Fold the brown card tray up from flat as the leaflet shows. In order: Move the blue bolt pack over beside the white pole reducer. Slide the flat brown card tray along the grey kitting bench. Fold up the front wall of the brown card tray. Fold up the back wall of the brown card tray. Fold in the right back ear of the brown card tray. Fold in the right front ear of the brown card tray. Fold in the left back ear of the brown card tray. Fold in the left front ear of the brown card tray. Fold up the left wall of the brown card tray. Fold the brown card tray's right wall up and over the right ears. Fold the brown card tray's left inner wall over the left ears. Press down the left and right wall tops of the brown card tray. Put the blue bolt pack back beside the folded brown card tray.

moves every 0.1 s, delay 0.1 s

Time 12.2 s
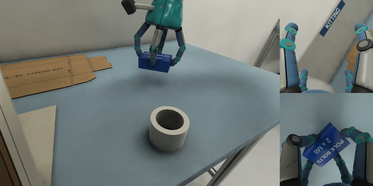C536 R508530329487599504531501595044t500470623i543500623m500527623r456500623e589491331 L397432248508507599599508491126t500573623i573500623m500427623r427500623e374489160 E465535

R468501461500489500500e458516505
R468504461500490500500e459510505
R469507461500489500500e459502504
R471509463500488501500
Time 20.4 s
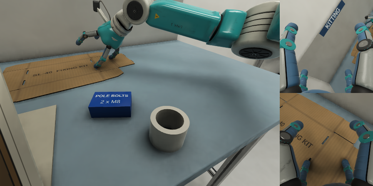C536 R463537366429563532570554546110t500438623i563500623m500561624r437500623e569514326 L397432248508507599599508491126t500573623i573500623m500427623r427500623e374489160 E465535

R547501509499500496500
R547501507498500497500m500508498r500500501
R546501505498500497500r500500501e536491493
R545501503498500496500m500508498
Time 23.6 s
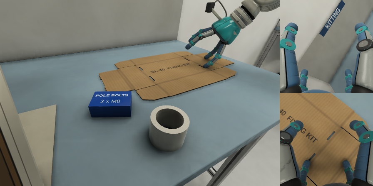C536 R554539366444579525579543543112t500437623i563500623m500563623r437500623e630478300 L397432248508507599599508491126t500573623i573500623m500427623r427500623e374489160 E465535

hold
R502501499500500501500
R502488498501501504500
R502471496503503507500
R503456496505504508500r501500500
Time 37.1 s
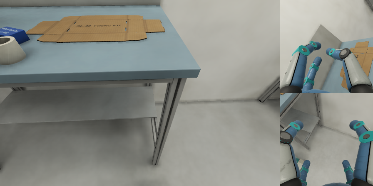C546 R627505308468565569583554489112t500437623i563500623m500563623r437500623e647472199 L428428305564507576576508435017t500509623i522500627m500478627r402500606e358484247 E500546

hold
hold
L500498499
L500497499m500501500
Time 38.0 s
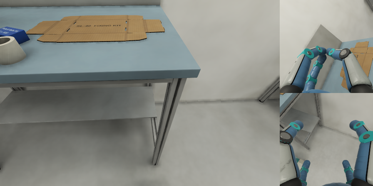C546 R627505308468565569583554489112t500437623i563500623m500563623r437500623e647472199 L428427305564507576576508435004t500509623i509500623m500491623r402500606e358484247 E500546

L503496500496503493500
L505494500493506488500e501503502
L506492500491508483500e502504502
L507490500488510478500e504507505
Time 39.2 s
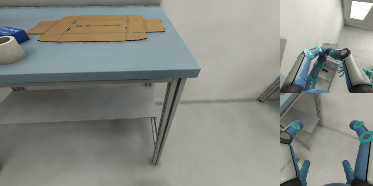C546 R627505308468565569583554489112t500437623i563500623m500563623r437500623e647472199 L430410309581459543482415451004t500509623i509500623m500491623r402500606e365494255 E500546

L467486537463531448500
L462495546462533446500
L460506554462534444500
L460518561463533442500
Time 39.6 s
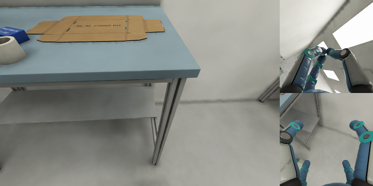C546 R627505308468565569583554489112t500437623i563500623m500563623r437500623e647472199 L415404326554428543416451522004t500509623i509500623m500491623r402500606e372500261 E500546

L462530566464532441500
L467542568465530441500
L473554568467527441500e516505512
L479563564469523441500e515503512
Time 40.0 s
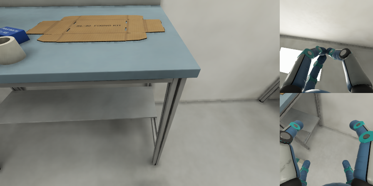C546 R627505308468565569583554489112t500437623i563500623m500563623r437500623e647472199 L396420359509432573450560563004t500509623i509500623m500491623r402500606e382505268 E500546

L486568557470518442500e514501512
L493571550471514445500e512498512
L499571541472510447500e512496512
L503570532473505450500e511496511
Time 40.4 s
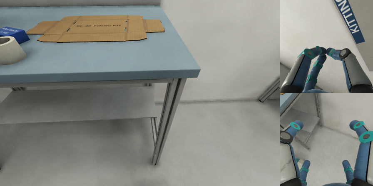C546 R627505308468565569583554489112t500437623i563500623m500563623r437500623e647472199 L390452385489473596535589529004t500509623i509500623m500491623r402500606e388505274 E500546

L508567523475501454500e510495511
L511563516477499459500e509495510
L513557509478497463500e509495509
L514549503479495468500e508495509
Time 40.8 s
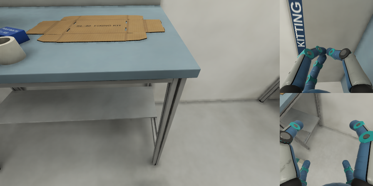C546 R627505308468565569583554489112t500437623i563500623m500563623r437500623e647472199 L393480395488514598582556502004t500509623i509500623m500491623r402500606e391504277 E500546

L514542500481494473500e507495508
L513534498484494478500e507496506
L511527496487495482500e505496505
L509521495489496486500e504497503
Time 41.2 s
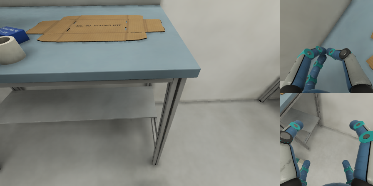C546 R627505308468565569583554489112t500437623i563500623m500563623r437500623e647472199 L400503395494548588599513499004t500509623i509500623m500491623r402500606e395502281 E500546

L506513496492497490500e503498503
L504507498495498494500e502499502
Le501499501
hold
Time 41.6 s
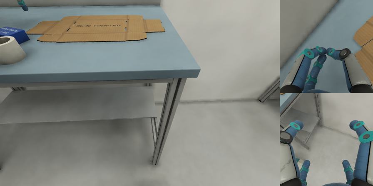C546 R627505308468565569583554489112t500437623i563500623m500563623r437500623e647472199 L402509394498557582600500503004t500509623i509500623m500491623r402500606e396501282 E500546

L500498499
hold
Rt500504500i495500500m500495500r495500500 L500498499
Rt500521501i480500502m500480502r490500498
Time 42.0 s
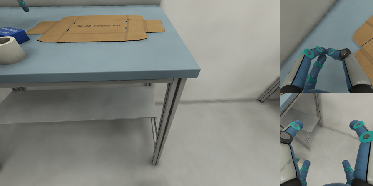C546 R627505308468565569583554489110t500438623i562500623m500561623r436500623e647472199 L403509394498558582600500503004t500509623i509500623m500491623r402500606e396501282 E500546

Rt500530502i480500502m500480502r481500492
Rt500520504i489500503m500489503r481500491
Rt500518502i490500503m500491503r482500490
Rt500519500i490500502m500490502r488500493
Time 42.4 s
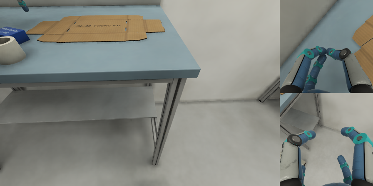C546 R627505308468565569583554489067t500464627i545500626m500545626r417500616e647472199 L403509394498558582600500503004t500509623i509500623m500491623r402500606e396501282 E500546

Rt500522497i487500501m500488501r491500494
Rt500518496i486500500m500486500r493500495
Rt500511497i486500499m500486499r494500496
Ri486500498m500486498r495500496
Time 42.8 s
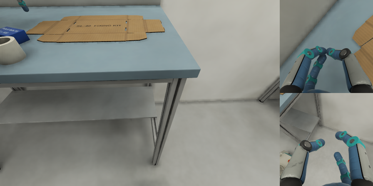C546 R627505308468565569583554489029t500488624i531500628m500531627r406500610e647472199 L402509394498558582600500503004t500509623i509500623m500491623r402500606e396501282 E500546

Ri486500498m500486498
Ri486500497m500487497
Ri488500497m500488497r498500498
hold
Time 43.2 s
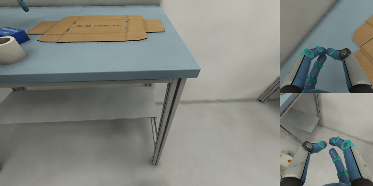C546 R627505308468565569583554489008t500492623i513500625m500513624r404500608e647472199 L402509394498558582600500503004t500509623i509500623m500491623r402500606e396501282 E500546

R500498500500501501500m500495499
R500497501501502503500
R500495504502504506500
R501493506502507511500
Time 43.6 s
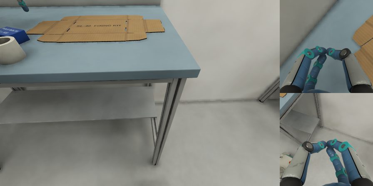C546 R627504309467563571581557487004t500492623i510500624m500509623r404500608e647473199 L402509394498558582600500503004t500509623i509500623m500491623r402500606e396501282 E500546

R501491509503509515500
R501489512504511519500e499515502
R502486515505513524500e498521503
R503485517505515528500e497524504
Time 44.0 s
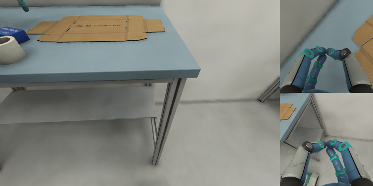C546 R627500314464550579562576480004t500492623i509500624m500509623r404500608e647477200 L403509394498558582600500503004t500509623i509500623m500491623r402500606e396501282 E500546

R504484518505515532500e497523506
R505483520506515537500e496524509
R506482522506515541500e495527512
R507482523505514545500e493529515
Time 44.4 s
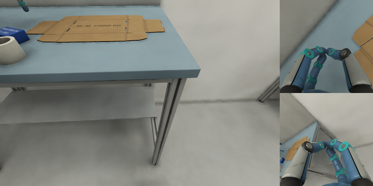C546 R629493323464524590510597478004t500492623i509500624m500509623r404500608e645487203 L403509394498558582600500503004t500509623i509500623m500491623r402500606e396501282 E500546

R507483525505512549500e492530519
R507483527506510552500e490530523
R506486528505508556500e488530527
R504488529505505558500
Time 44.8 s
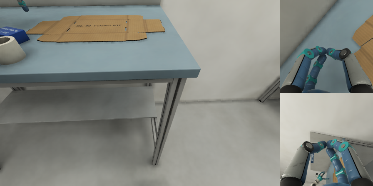C546 R632485337477489597428569491004t500492623i509500624m500509623r404500608e640504214 L402509394498558582600500503004t500509623i509500623m500491623r402500606e396501282 E500546

R501491532505502560500
R497494534505500561500
R491497536505498561500e478522541
R484500538505495561500e475518544
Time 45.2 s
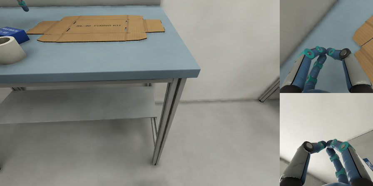C546 R632483351496471596400494494004t500492623i509500624m500509623r404500608e635512227 L402509394498558582600500503004t500509623i509500623m500491623r402500606e396501282 E500546

R477500539505493560500e474513545
R469501540504492559500e472509546
R461501540503491557500e471504546
R454501539502491555500e469499545
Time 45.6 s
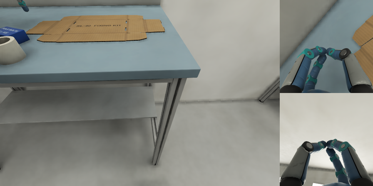C546 R620484369514470594445418483004t500492623i509500624m500509623r404500608e622519247 L402509394498558582600500503004t500509623i509500623m500491623r402500606e396501282 E500546

R447501537501491553500e468495544
R440504536498490553500e465492542
R432512537494489553500e461489541
R425521536489489552500e459486538
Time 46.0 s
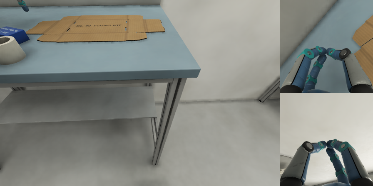C546 R595486386519486597525405482004t500492623i509500624m500509623r404500608e607517266 L403509394498558582600500503004t500509623i509500623m500491623r402500606e396501282 E500546

R423527530486490548500e459485533
R426527521484491542500e463485526
R430525514483492536500e467485521
R434521508484493530500e469486517
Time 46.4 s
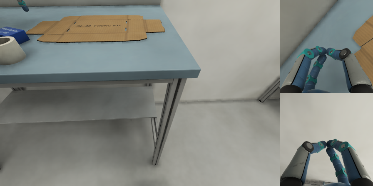C546 R558501399502521598585448510004t500492623i509500624m500509623r404500608e585509283 L402509394498557582600500503004t500509623i509500623m500491623r402500606e396501281 E500546

R439517502485494526500e472487514
R445513498486495522500e475488511
R452510496487496518500e478489509
R459507495489497515500e482490507
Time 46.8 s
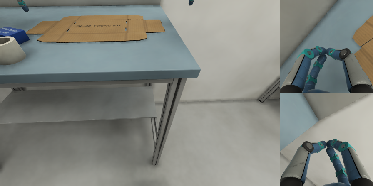C546 R535507399486538592595480522004t500492623i509500624m500509623r404500608e576505288 L402509394498558582600500503004t500509623i509500623m500491623r402500606e396501281 E500546

R468504494491498511500e486492505
R477502494493498508500e490494503
R485501496496499505500e493496502
R493500498498499502500
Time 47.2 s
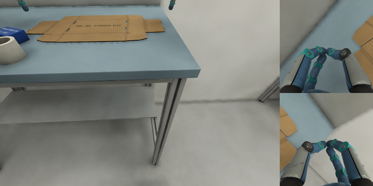C546 R522510397477546586596499527004t500492623i509500624m500509623r404500608e570502290 L403509394498557582600500503004t500509623i509500623m500491623r402500606e396501282 E500546

hold
R501498499500500500500
hold
hold
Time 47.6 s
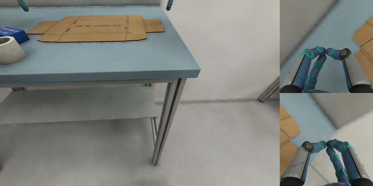C546 R521511397476547585596500527004t500492623i509500624m500509623r404500608e569501290 L402509394498558582600500503004t500509623i509500623m500491623r402500606e396501281 E500546

hold
hold
R501498499
hold
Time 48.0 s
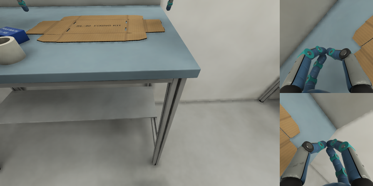C546 R521511397476547585596500527004t500492623i509500624m500509623r404500608e569501290 L402509394498558582600500503004t500509623i509500623m500491623r402500606e396501281 E500546

hold
hold
R503514497 L489515495
R505528495 L479530492
R502527496 L483531493
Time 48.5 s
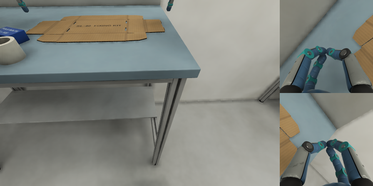C546 R521513396476547585596500527004t500492623i509500624m500509623r404500608e569503289 L401512393498557582600500503004t500509623i509500623m500491623r402500606e395503280 E500546

R498518498 L494524496
R495512498 L503518498
R492507498 L507512499
R490504498 L512512499
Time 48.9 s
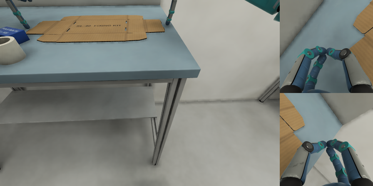C546 R521523396476547585596500527004t500492623i509500624m500509623r404500608e568507287 L397522392498557582600500503004t500509623i509500623m500491623r402500606e394507277 E500546

R490504499r495500496 L514512499r499500499
R493504500r495500496 L510512500
Rr494500495 Lr495500496
Rr493500493 Lr493500494
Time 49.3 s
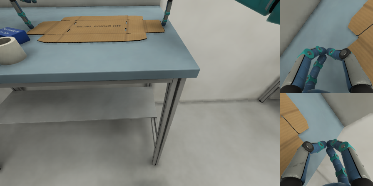C546 R518523395476547585596499527004t500492623i509500624m500509623r405500609e566507288 L400523392498559581600502502004t500509623i509500623m500491623r406500610e396508278 E500546

Rr492500492 Lr492500492
R501503501 L504510501r492500492
R510502502499501501500r493500494 L512505502502500498500r495500495
R521500503 L522500502502501498500r494500494
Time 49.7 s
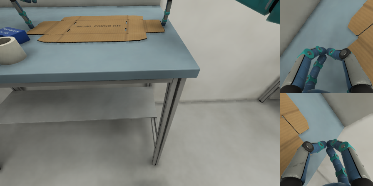C546 R518523395476547585596500528004t500492623i509500624m500509623r405500609e567507288 L401523392498559581600502501004t500509623i509500623m500491623r406500610e397508278 E500546

R531500499499501500500r494500494 L532499498502501498500
R536501492499500499500r496500496e531509493 L537499492502501498500e508512495
R536501484499500499500r499500499 L538499484502501499500
R535501479499500500500r501500501 L537499478502502499500
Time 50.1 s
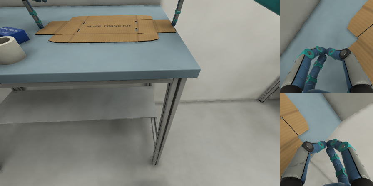C546 R531523393477550584596500527004t500492623i509500624m500509623r400500605e578510284 L414523389501558581600501499004t500509623i509500623m500491623r403500608e400512277 E500546

R531498474499500500500 L535500472501502499500
R527499469499500499500r504500503 L531500468
R521499466499500499500 L525500464500502499500
R516499463498500500500r504500503e526514477 L520500460e494518478
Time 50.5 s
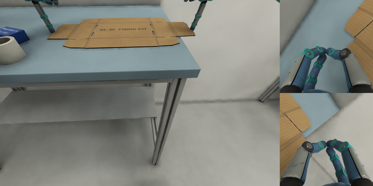C546 R543524383477551583596500526004t500492623i509500624m500509623r402500607e588516278 L427523379503558582600501496004t500509623i509500623m500491623r404500608e401518272 E500546

R511499461498500500500 L516499458501502499500e491517476
R508499460r499500500 L513499457500502499500
R505499461498500500500r497500497 L509499457500502499500
R503499461r495500496 L507499458500502499500
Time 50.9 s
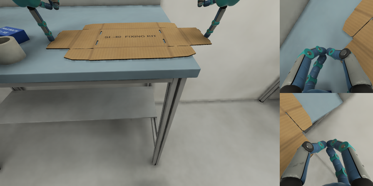C546 R549524366478553582596499527004t500492623i509500624m500509623r404500608e599522267 L434523362506558582600500492004t500509623i509500623m500491623r404500608e398525262 E500546

R502499462498500500500r498500498 L505499459500502499500
R502500463e511508479 L504499460500502500500e490509474
R501500466499501500500r501500501e511506480 L504499463500502500500r497500497e490507476
R501499469498500500500r503500502e508506483 L504499466500502499500e493506478
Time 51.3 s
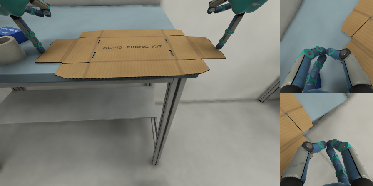C546 R550524350478555580596500527004t500492623i509500624m500509623r401500605e604527257 L436523344509557581599501489004t500509623i509500623m500491623r403500608e395530251 E500546

R501499474498500500500r504500503e505505486 L503499471500502499500
R501499480r505500504 L503499478500502500500r498500498
R500499489499500500500r501500501 L502499488
Rr498500499 L501499496
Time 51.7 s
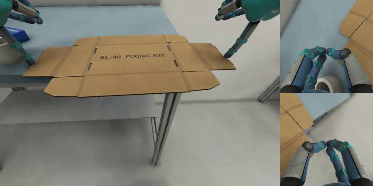C546 R551525338478557579596500527004t500492623i509500624m500509623r405500608e607529250 L437523332512558581599501485004t500509623i509500623m500491623r402500607e392532243 E500546

Rr495500496
Rr494500495
hold
Rr501500501
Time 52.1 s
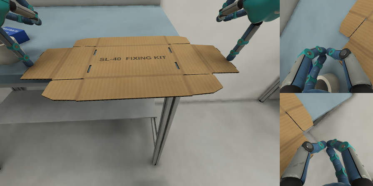C546 R551525337478557579596500527004t500492623i509500624m500509623r400500605e607529250 L438523331512558581599501485004t500509623i509500623m500491623r402500607e392533242 E500546

Rr501500501
R500499499 L500499499
R499499494 L501499495
R499499490 L502499491
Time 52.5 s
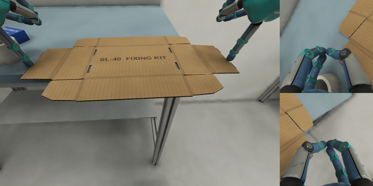C546 R551525337478557579596500527004t500492623i509500624m500509623r401500606e607529250 L438523331512558581599501485004t500509623i509500623m500491623r402500607e392533242 E500546

R499498492 L501499493
L501499497
hold
hold
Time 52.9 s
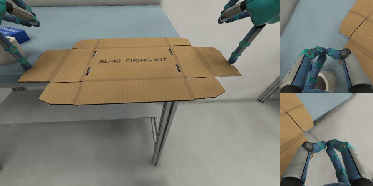C546 R551525335478557579596499527004t500492623i509500624m500509623r401500606e607530248 L438523328512558581599501485004t500509623i509500623m500491623r403500607e391533241 E500546

L501498499
R500495500e492503497 L501495500e509503496
R500489500e483502494 L501489500e519502494
R500482499e479497493 L500482499e523497493
R500477499e479492494 L500476499e524492495
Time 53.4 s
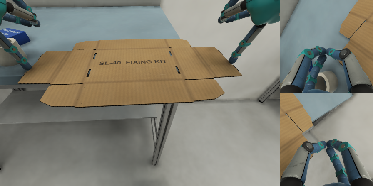C546 R551525335478557579596500527004t500492623i509500624m500509623r401500606e602533247 L438523328512558581599501485004t500509623i509500623m500491623r401500606e398536239 E500546

R500473499e479489497 L500472500e523489498
R500474500e482487498 L500474500e519487499
R500477500e486486497 L500477500e515485498
R500479499e489485496 L500478499e513484497
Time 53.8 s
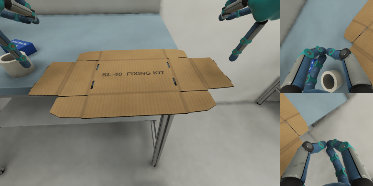C546 R551523335478557579596500527004t500492623i509500624m500509623r401500606e595537246 L438522328512557581599500485004t500509623i509500623m500491623r401500606e405540239 E500546

R501478499e488484497 L500477499e513484498
R500479499e489484497 L500479499e512484497
R500478500e489484498 L500478500e512483498
R500479499e489484497 L500479500e512483498
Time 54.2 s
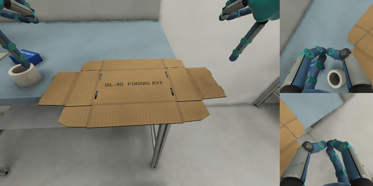C546 R551523335478557579596500527004t500492623i509500624m500509623r401500606e590539245 L438522328512557581599500485004t500509623i509500623m500491623r401500606e410542238 E500546

R500479499e488484497 L500478499e513483498
R501479500e488484497 L500479499e514483497
R500479500e487483497 L500479499e515483497
R500480499e485484496 L500480500e517483496
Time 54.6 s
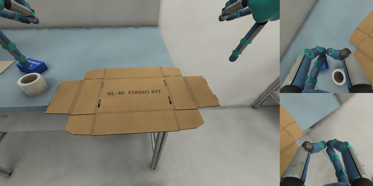C546 R551524335478557579596500527004t500492623i509500624m500509623r401500606e585541243 L438522328512557581599500485004t500509623i509500623m500491623r401500606e416543237 E500546

R500484499e484485493 L500484500e517484494
R500490499e484491494 L501490499e517490494
Re488498497 Le514497497
hold
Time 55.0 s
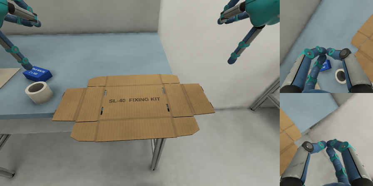C546 R551525335478557579596500527004t500492623i509500624m500509623r401500606e578543241 L438524328512557581599500485004t500509623i509500623m500491623r401500606e424545235 E500546

hold
hold
hold
Le492499501
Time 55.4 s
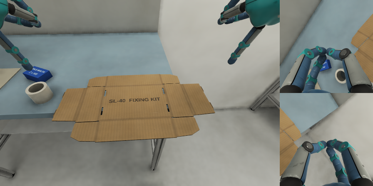C546 R551525335478557579596500527004t500492623i509500624m500509623r401500606e577543241 L438524328512557581599501486004t500509623i509500623m500491623r401500606e425545235 E500546

Le476497502
Le464494504
L499498500e461492505
Le461489505
